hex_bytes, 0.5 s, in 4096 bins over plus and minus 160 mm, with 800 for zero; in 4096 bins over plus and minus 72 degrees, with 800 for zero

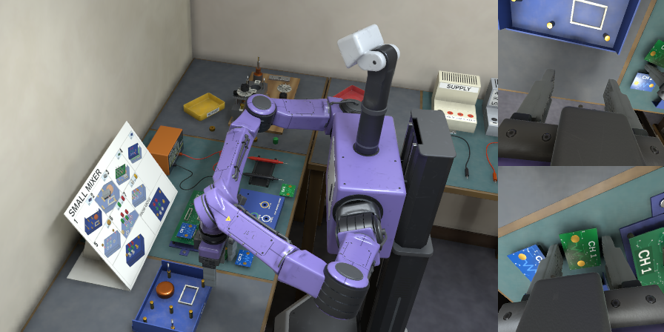R -46 1230 1106, 0 100 0, -90 0 43, 54. L -55 1116 941, 0 100 0, 23 0 97, 66. Base. Camera 1246, 2 64 77, 100 -3 0

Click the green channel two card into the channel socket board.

7F880B737800800800AA37E985380F8008008004CE800800800
